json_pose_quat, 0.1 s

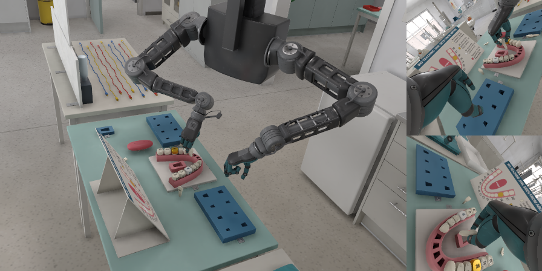R 341 -6 121, 2 -18 -98, 97 25 -3, 5, tips 16 31 124, 17 58 125, 7 45 63, -10 43 56. L 414 272 174, 1 0 -100, -51 86 0, 29, tips 15 -16 125, 15 -76 126, 7 -44 75, -10 -40 66. Base. Camera 1443 750 1082, -71 -44 -55, -58 81 9
{"right": {"position": [0.341, -0.006, 0.121], "rotation": [0.062, 0.608, 0.789, -0.067], "gripper": 0.005, "thumb": [0.016, 0.031, 0.124], "index": [0.017, 0.058, 0.125], "middle": [0.007, 0.045, 0.063], "ring": [-0.010, 0.043, 0.056]}, "left": {"position": [0.414, 0.272, 0.174], "rotation": [0.002, -0.264, 0.965, -0.002], "gripper": 0.029, "thumb": [0.015, -0.016, 0.125], "index": [0.015, -0.076, 0.126], "middle": [0.007, -0.044, 0.075], "ring": [-0.010, -0.040, 0.066]}, "base": [0.000, 0.000, 0.000]}

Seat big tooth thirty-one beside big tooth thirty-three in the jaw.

{"right": {"position": [0.315, 0.003, 0.124], "rotation": [0.136, 0.659, 0.725, -0.151], "gripper": 0.000, "thumb": [0.017, 0.041, 0.121], "index": [0.018, 0.047, 0.122], "middle": [0.007, 0.045, 0.064]}, "left": {"ring": [-0.010, -0.040, 0.065]}}
